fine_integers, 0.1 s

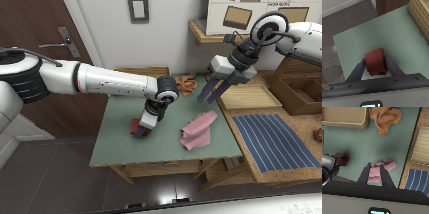R 459 -210 931, 9 26 -96, 0 -97 -26, 35. L 423 62 818, 12 41 -91, 96 -29 0, 69. Base. Head -5 50. Camera 147 -7 1276, 64 -6 -77, -9 -100 0
45874,-20968,93073,-28790,202,-1245,3468,42268,6175,81792,-22749,-16938,-5010,6921,0,0,0,-882,8736

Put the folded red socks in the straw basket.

45874,-20962,93075,-28790,200,-1246,3468,42264,6174,81796,-22751,-16932,-5001,5921,0,2,-2,-878,8734
